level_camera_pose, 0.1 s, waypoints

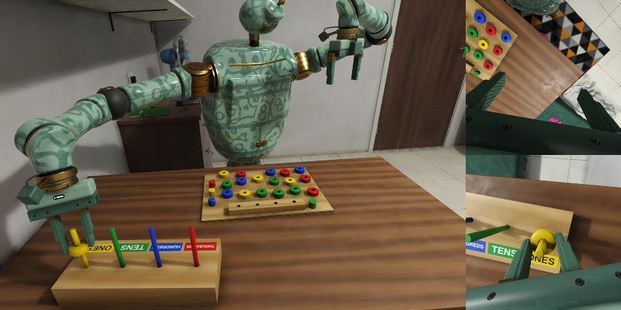R -332 364 403, 12 97 -23, -93 3 -37, 35. L 362 151 904, 1 100 0, 87 0 49, 110. Camera 477, -2 42 91, 100 5 0
R417591351512597477407503463035 L591538476501600500587500549110

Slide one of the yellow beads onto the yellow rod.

R417600351511597477407502463000 L591538476501600500587500550110
